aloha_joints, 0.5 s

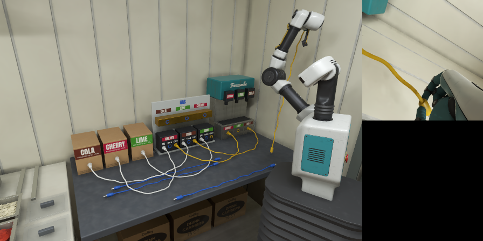R joints 122 17 83 -51 -98 -101, 221 -539 784, -22 -97 -12, 97 -23 12, 3, tips 18 33 106, 18 59 108, 7 45 62, -10 43 56, -22 42 51. Torso joints 297. Base. Camera -49 999 753, 56 -75 -35, -80 -60 0
[2.131, 0.302, 1.447, -0.884, -1.704, -1.760, 0.04, 0.018, 0.033, 0.106, 0.018, 0.059, 0.108, 0.007, 0.045, 0.062, -0.010, 0.043, 0.056, -0.022, 0.042, 0.051, 0.297, 0.000, 0.000, 0.000]

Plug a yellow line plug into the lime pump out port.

[2.134, 0.301, 1.447, -0.887, -1.705, -1.762, 0.00, 0.018, 0.040, 0.102, 0.019, 0.051, 0.103, 0.007, 0.045, 0.062, -0.010, 0.043, 0.056, -0.022, 0.041, 0.051, 0.298, 0.000, 0.000, 0.000]
